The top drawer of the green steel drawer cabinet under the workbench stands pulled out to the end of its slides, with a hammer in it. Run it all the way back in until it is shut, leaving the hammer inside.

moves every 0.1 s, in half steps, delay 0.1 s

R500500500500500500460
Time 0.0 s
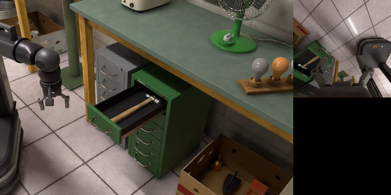C539 R437684445500600500403500477070e414635457

R501500503499498497460
R502500505498494495460
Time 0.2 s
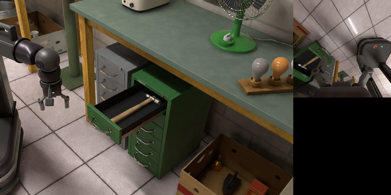C539 R437684445501600499403501477060e414635457

R502498510494486489460
R506498516491478481460
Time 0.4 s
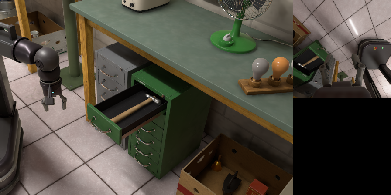C539 R437684446505600498404504472034e412635459

R507494518489474476465
R506492520489472476500
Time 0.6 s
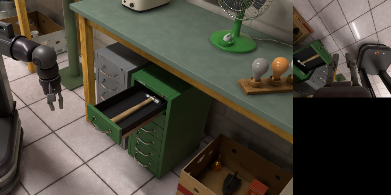C539 R438684449514599494408511463005e408635462

R506490520488472477500
R508488521488470477500
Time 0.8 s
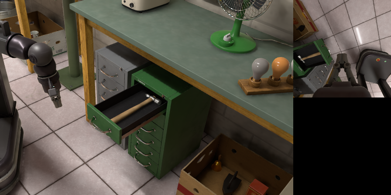C539 R439683451523597492414517452000e404635466

R509488524490470478500
R509488526491470481500
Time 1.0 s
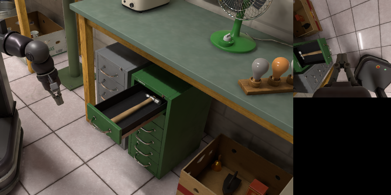C539 R440681453532594491422521442000e401635468

R509486526491468481500
R509486526490466483500
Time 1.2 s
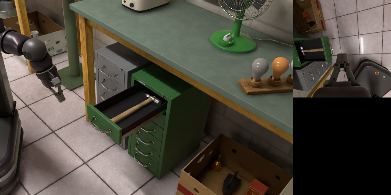C539 R441680456538592492428523434000e400635469

R508488527491466485500
R508488527490466487500
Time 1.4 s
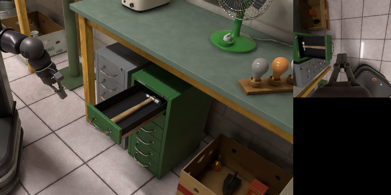C539 R441679458545589493439525425000e397635471

R508490527491464490500
R509492530491464492500
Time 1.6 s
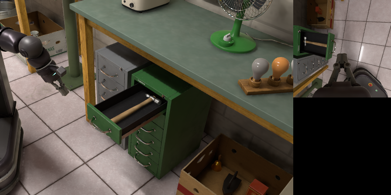C539 R443678462550586497454524415000e395635474

R509496530492462494500
R509498530490462498500
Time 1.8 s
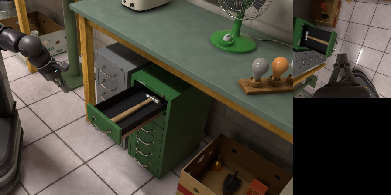C539 R444677466552585502467522408000e395635475

R509500530490464498500
R508500532492464499500
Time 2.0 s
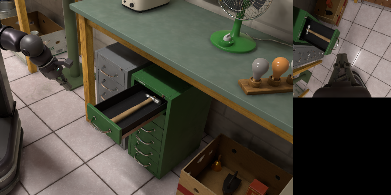C539 R445677469552585505480518404000e396635476

R506500527494468499500
R504500515494478499500
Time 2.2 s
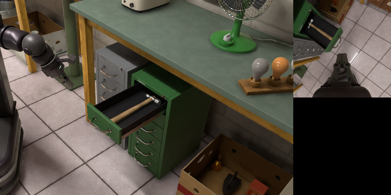C539 R445677472551585509493515401000e397635477

R503500508498488499500
hold
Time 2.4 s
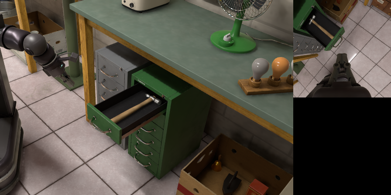C539 R446677473551585511498514401000e397635477

R500500500500500500500
hold
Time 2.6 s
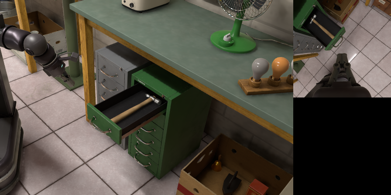C539 R446677473551585511498514401000e397635477

hold
R500502500
R500508500
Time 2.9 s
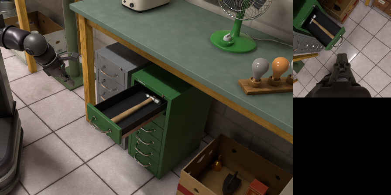C539 R446677473551585511498514401000e397635477

R500516500e498516499
R500524500e498526499
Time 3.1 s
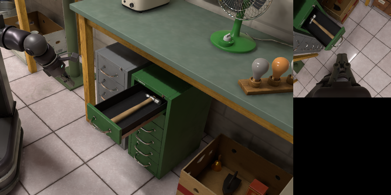C539 R446678473551585511498514401000e397637477

R500532500e498534499
R500540500e500538500
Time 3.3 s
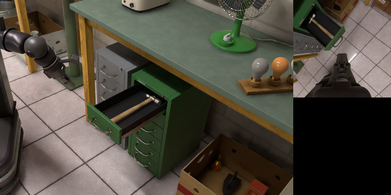C539 R446680473551585511498514401000e397639477

R500548500e502542501
R498554499e504544500
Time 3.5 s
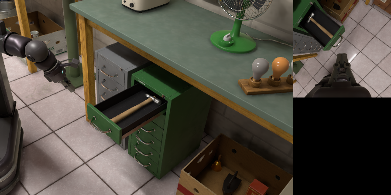C539 R446686473551585511498514401000e398645477

R501556498e504544500
R501554498e504544500
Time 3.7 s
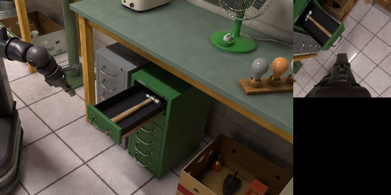C539 R446691473550586511498514401000e398650477

R500554500e502544501
R500552500e500544500
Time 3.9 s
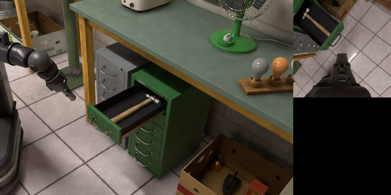C539 R446696473550586511498514401000e398655477

R500552500e500544500
R500554500e502544501
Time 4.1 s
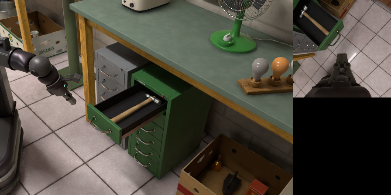C539 R446701473550586511498514401000e398660477

R500554500e502544501
R500554500e500542500
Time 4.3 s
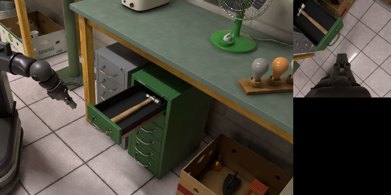C539 R446706473549586511497514401000e398666477

R500554500e500544500
R500554500e500544500
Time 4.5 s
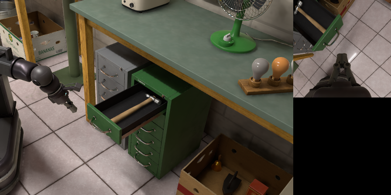C539 R446711473549586511497514401000e398670477

R500550500e498544499
R500552500e498544499
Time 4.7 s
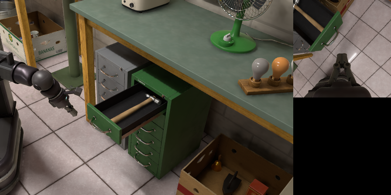C539 R446715473549586511497514401000e398673477

R500554500e502544501
R500554500e502544501
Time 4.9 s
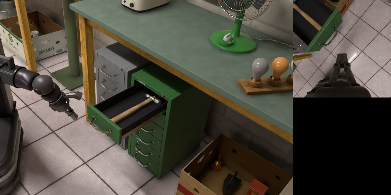C539 R446721473550586511498514401000e398681477

R500552500e500542500
R500554500e500544500
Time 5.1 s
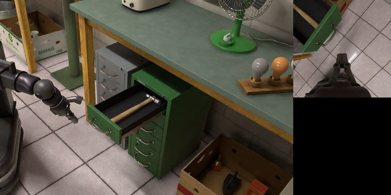C539 R446726473550586511497514401000e398686477

R500552500e500544500
R500552500e500544500
